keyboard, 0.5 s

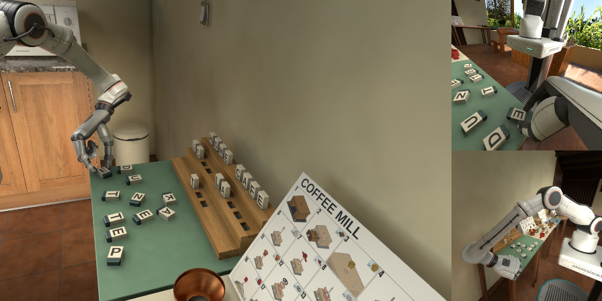R -378 597 984, 31 88 -35, -70 -4 -71, 12, tips 22 43 177, 22 90 178, 9 62 104, -14 57 92, -30 55 83. Base. Camera 620, 4 46 89, 100 -8 0

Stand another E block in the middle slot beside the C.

> d23 r28 s1 i8 e6 l1 x12 thumb 0 -4 1 index -1 4 1 middle 0 0 -5 ring 0 1 -4 little 0 2 -4
